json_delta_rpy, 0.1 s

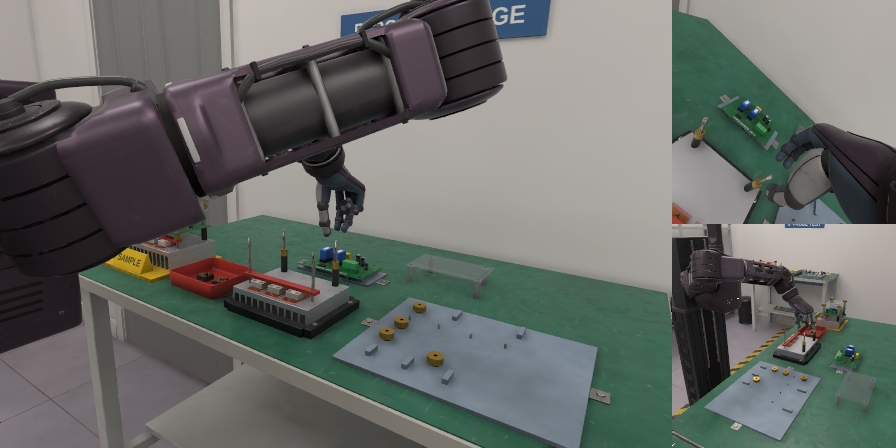R 517 -75 145, 0 1 -100, 100 2 0, 27, tips 13 20 105, 20 60 105, 5 59 105, -9 34 55, -18 32 50. Base. Camera -59 -476 324, 80 55 -24, 57 -82 2

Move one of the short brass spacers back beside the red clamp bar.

{"arm": {"grip": 0.17, "thumb": {"thumb_x": 0.8, "thumb_y": 8.0, "thumb_z": -2.8}, "index": {"index_x": 0.0, "index_y": -4.2, "index_z": -1.0}, "middle": {"middle_x": 0.0, "middle_y": -4.2, "middle_z": -2.1}, "ring": {"ring_x": 0.3, "ring_y": -0.2, "ring_z": -2.4}, "little": {"little_x": -0.2, "little_y": 1.3, "little_z": -2.2}}}
